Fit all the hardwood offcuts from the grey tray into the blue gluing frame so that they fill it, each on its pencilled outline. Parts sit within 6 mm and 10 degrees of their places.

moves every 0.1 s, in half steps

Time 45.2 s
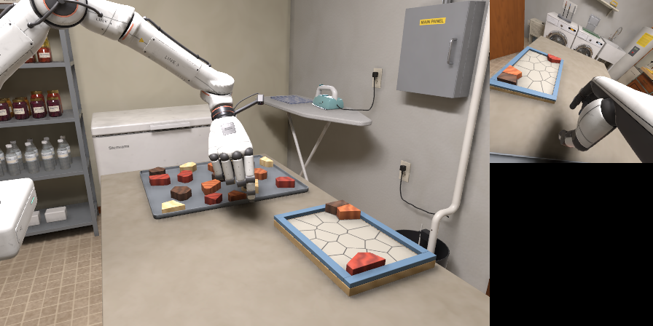C519 R498591468518598501512499401039t521525677i521608678m509562606r486557594l469555585e402477451

R432500583503518496500
R432502583503516496500
R432500583501516497500
R432500583501518497500
R430500584502518495500
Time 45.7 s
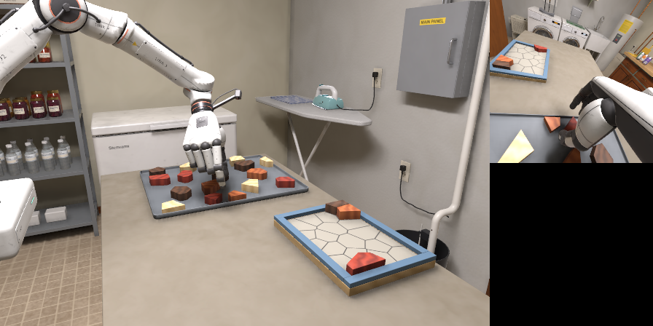C519 R481591489523597498497499400039t521525677i521608678m509562606r486557594l469555585e396480463

R431502582502516495500
R432500583500516496500
R430502584501518497500
R430506584501518497500
R432510583500518496500
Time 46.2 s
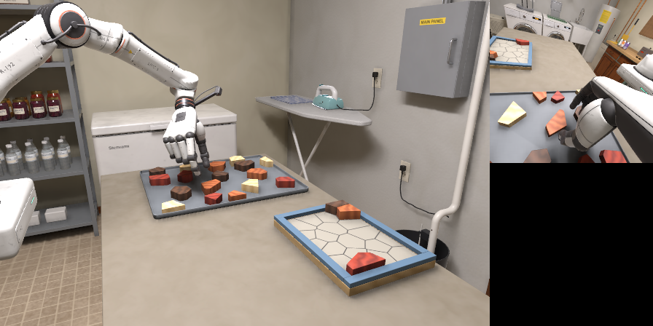C519 R463591511527596493480499402039t521525677i521608678m509562606r486557594l469555585e390489476

R434514582500516496500
R439516575502514495500
R445518567500512496500
R459516550501510497500
R471514534502508499500
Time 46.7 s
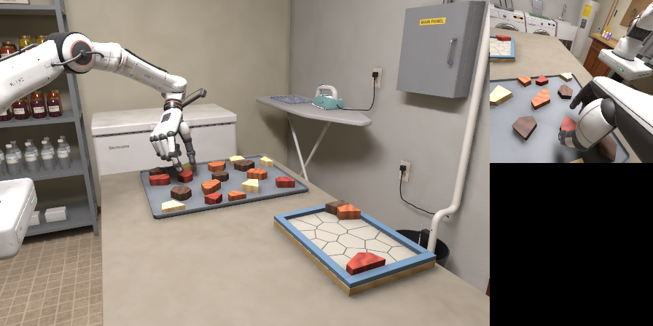C519 R446595533531594486465498406039t521525677i521608678m509562606r486557594l469555585e386504488

R485508518
hold
hold
hold
hold
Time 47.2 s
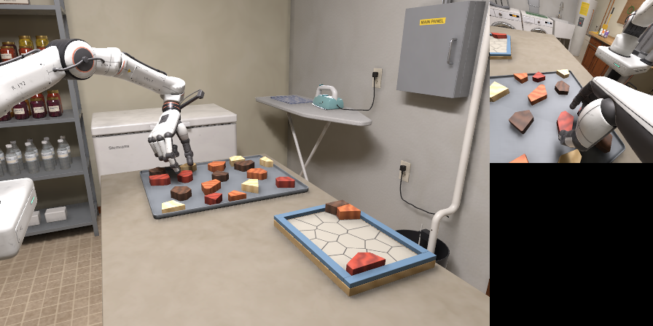C519 R444597535531594486464499407039t521525677i521608678m509562606r486557594l469555585e385507489

hold
hold
R500498496
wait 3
R499502498
R499508498
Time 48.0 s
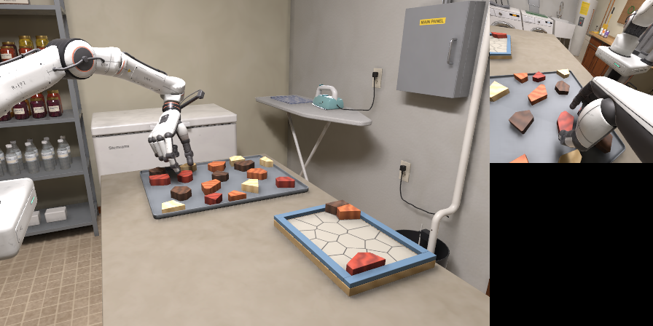C519 R444597535531594487464499407039t521525677i521608678m509562606r486557594l469555585e385507489

R499516498
R499520498
R498520496
R498518496t500504500i500496500
R498510496t500507500i500494500
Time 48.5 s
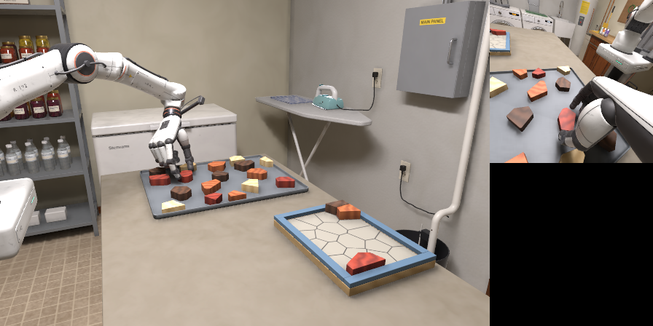C519 R444602535531594487464499407038t521526677i521607678m509562606r486557594l469555585e386510490

R499502498i500494500
R499498498t500501500i500498500
Rt500504499i500495499m500500499r500500499l501500499
Rt501506499i501492499m500499495r500500496l501501496
Ri501493499
Rt501507499i501493499m500500495r500500496l501501496
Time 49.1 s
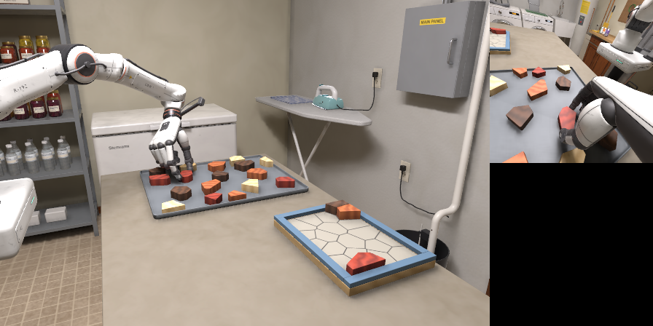C519 R444603535531594487464499407032t521529677i522604678m509561601r486557591l470556582e386510490

Ri500493499m500500495r500500496l501501496
R500496496r500500496
R500488496m500500496r500501496l500501497
R498478496m500501496r500501496l500501497
R499466498
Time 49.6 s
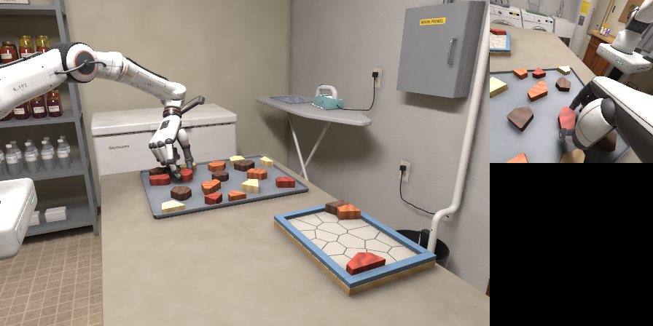C519 R444601535531594487464499407032t521529677i521604678m509562594r486558584l470558576e385509489

R501462497t500507499m500501498r499502498l500501498
R513458486500498500500
R528458473500496500500
R548464458500494500500
R560474447500492500500
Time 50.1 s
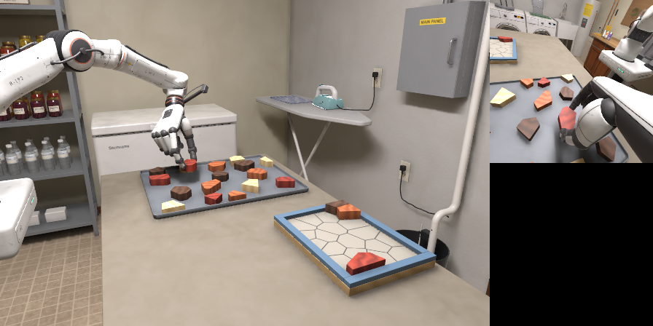C519 R449592532531594488466499406033t521529677i521604678m509563592r485559582l469559574e387501485

R571482438500488500500
R580488433499488498500
R584492429499488498500
R584496429497488499500
R584496429499486498500
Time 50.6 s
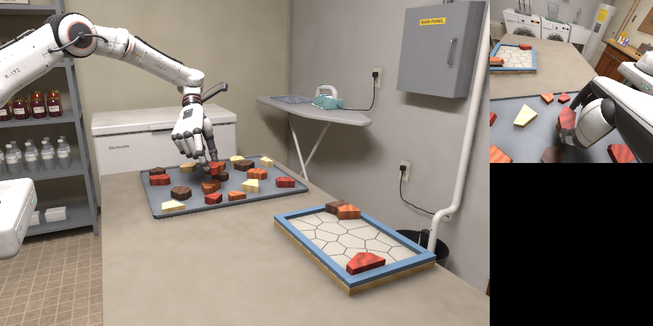C519 R472589513532594492478499403033t521529677i521604678m509563592r485559582l469559574e394493476

R584498429499486498500
R583498431499488498500
R587498429499488498500
R586498428499488498500
R584496429499486498500
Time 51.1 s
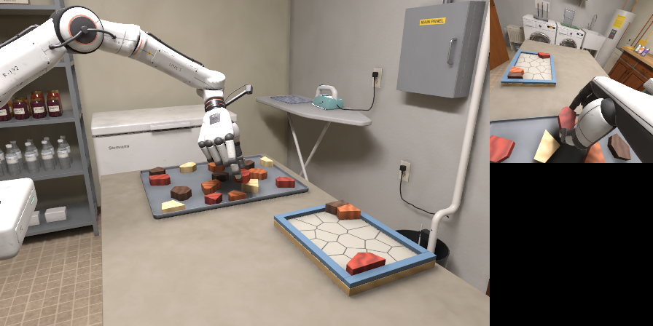C519 R495589495533594495490499401033t521529677i521604678m509563592r485559582l469559574e402491466

R583496431499486498500
R585496430501486497500
R585498430501488497500
R584498429499488498500
R586500428499486498500
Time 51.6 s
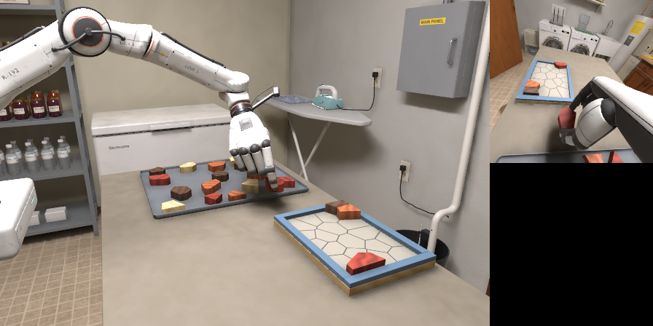C519 R516589478532595499501499400033t521529677i521604678m509563592r485559582l469559574e411493457

R585500430501486497500
R583502431501488497500
R582504434501488497500
R573508442499488498500
R562508450498490496500
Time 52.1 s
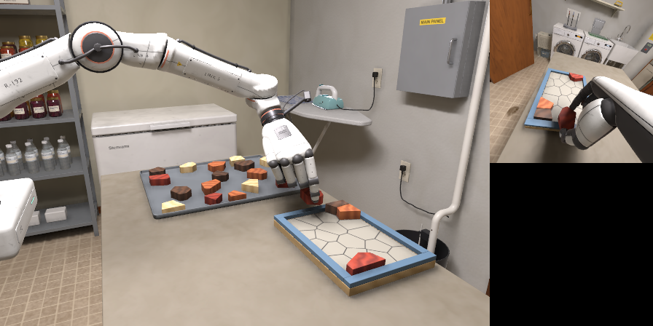C519 R540590459531595503514499401033t521529677i521604678m509563592r485559582l469559574e420501448

R542506465500492496500
R529502477
R512500489
R503500496
hold
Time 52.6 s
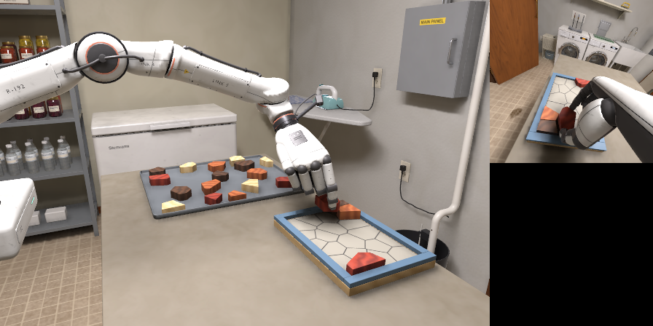C519 R548592453532595505518499402033t521529677i521604678m509563592r485559582l469559574e423505445

hold
hold
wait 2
R498498501
hold
R497498499t499507499i501493499r500501499
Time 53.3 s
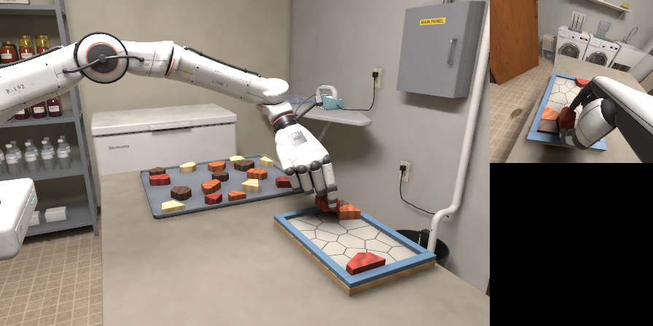C519 R548592454533594504518498402033t521529677i521604678m509563592r485559582l469559574e423505446

hold
hold
hold
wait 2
R497500499
R499506498
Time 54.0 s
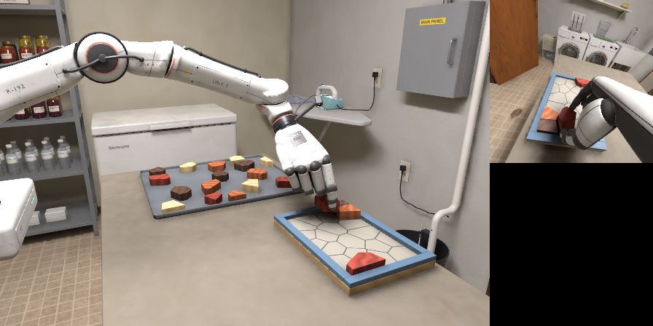C519 R547592454533594504518498402033t520529677i521604678m509563592r486560582l469559574e423505446

R499512498500502500500
R499518498
R497520499
R497516499
R499512503
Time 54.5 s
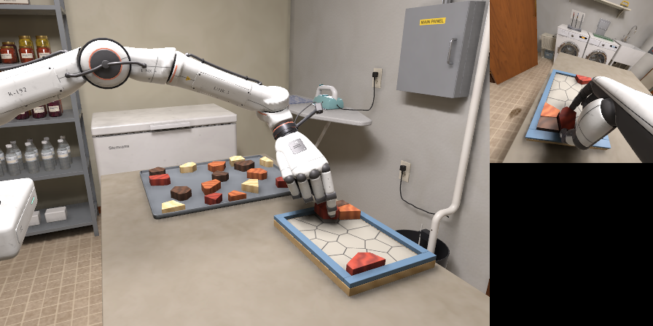C519 R548597454533594504517498401032t520529677i521604678m509563592r486560582l469559574e424508446

R502508504
R502506504
Rt502507499
R498498501
hold
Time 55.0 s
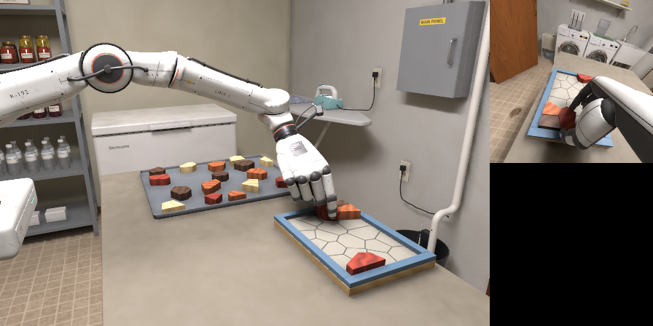C519 R548599455533594504517498401032t521529677i521604678m509563592r486560582l469559574e424510447

R497498499
hold
Rt500505499i501495499
Rt500502500i500498500
Rt500499500i500501500
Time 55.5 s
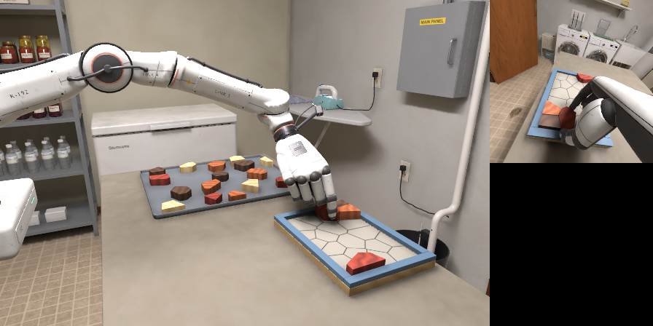C519 R548599455533594504517498401034t521529677i521604678m509563592r486560582l469559574e424510447

Rt500499500i500501500
Rt500498500i500502500
Rt500498500i500502500
hold
Rm500499505r500499502l501498503
Rm500500508r500500505l500498505
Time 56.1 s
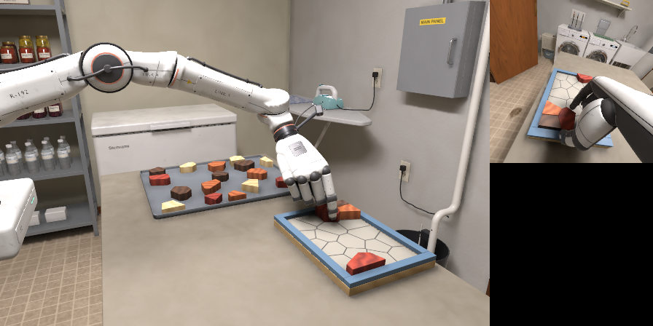C519 R548599455533594504517498401037t521526677i521607678m509562594r486560582l469558575e424510447

Ri500499500m500500509r500500506l500499505
Rm500500507r500500505l500500504
hold
Rm500500503r500500503l500500502
Rr500500503l501500502
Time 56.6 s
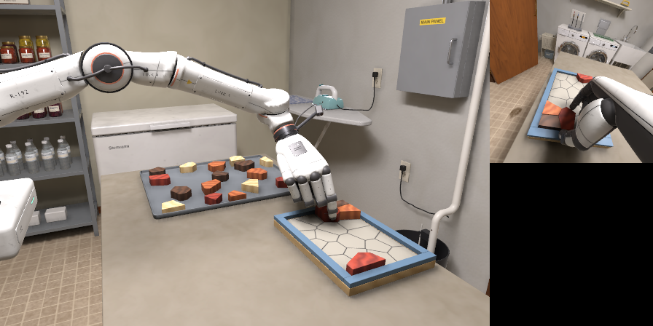C519 R548599455533594504517498401037t521526677i521607678m509562604r486559590l469557581e424510447

R497492499r500499502
R497486499r500499502l501499502
R499478498r500499501
R496476500t500498500i500502500r500499501
R482476505501504502500t500497500i500503500r500499501l500499501
